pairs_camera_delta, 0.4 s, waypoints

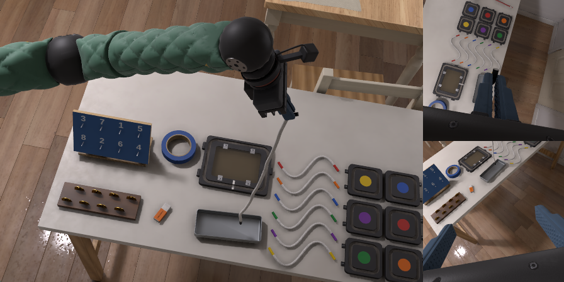R -313 354 945, 49 -12 86, 72 62 -32, 110. L 148 -57 1005, 44 48 76, -8 87 -49, 5. Camera 2358, 7 -49 -87

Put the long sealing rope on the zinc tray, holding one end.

R: position x=+0 y=+0 z=+0 rotation rx=+0.0 ry=+0.1 rz=+0.0 | L: position x=-1 y=+1 z=-2 grip=+2
